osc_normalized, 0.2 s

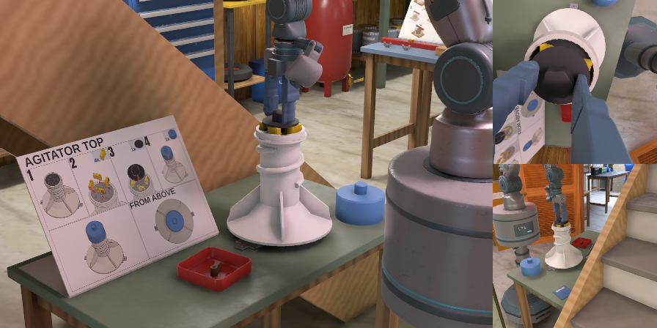R 481 110 289, 1 0 -100, -100 -10 -1, 47. Base. Camera -925 1053 778, 81 -48 -34, -51 -86 0

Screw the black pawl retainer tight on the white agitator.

[0.024, -0.054, -0.001, 0.001, 0.001, 0.652, -0.04, 0.000, 0.000, 0.000]
